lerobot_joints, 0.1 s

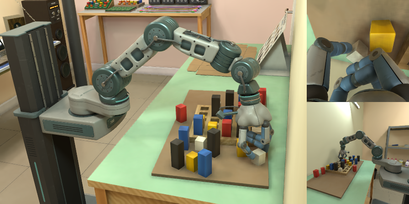R joints 18 -16 42 75 13 50 -67, 744 -125 903, 21 -15 -97, 59 81 0, 38, tips 0 -28 157, -16 0 128, 0 29 158, 22 0 96. Torso joints 573. Base. Camera 803 -1115 1536, -34 84 -42, 94 35 -7
{"j1.pos": 17.9, "j2.pos": -15.9, "j3.pos": 42.4, "j4.pos": 74.9, "j5.pos": 13.0, "j6.pos": 49.6, "j7.pos": -67.1, "grip.pos": 24, "thumb_x.pos": 0.0, "thumb_y.pos": -28.4, "thumb_z.pos": 157.1, "index_x.pos": -15.8, "index_y.pos": 0.0, "index_z.pos": 127.5, "middle_x.pos": 0.0, "middle_y.pos": 28.8, "middle_z.pos": 157.6, "ring_x.pos": 22.5, "ring_y.pos": 0.0, "ring_z.pos": 96.3, "t1.pos": 573.2, "forward.pos": 0.0, "left.pos": 0.0, "turn_left.pos": 0.0}

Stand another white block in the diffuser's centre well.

{"j1.pos": 17.9, "j2.pos": -15.9, "j3.pos": 42.4, "j4.pos": 74.9, "j5.pos": 13.0, "j6.pos": 49.6, "j7.pos": -67.1, "grip.pos": 18, "thumb_x.pos": 0.0, "thumb_y.pos": -24.4, "thumb_z.pos": 157.1, "index_x.pos": -19.0, "index_y.pos": 0.0, "index_z.pos": 124.9, "middle_x.pos": 0.0, "middle_y.pos": 21.7, "middle_z.pos": 157.6, "ring_x.pos": 23.4, "ring_y.pos": 0.0, "ring_z.pos": 98.6, "t1.pos": 573.2, "forward.pos": 0.0, "left.pos": 0.0, "turn_left.pos": 0.0}
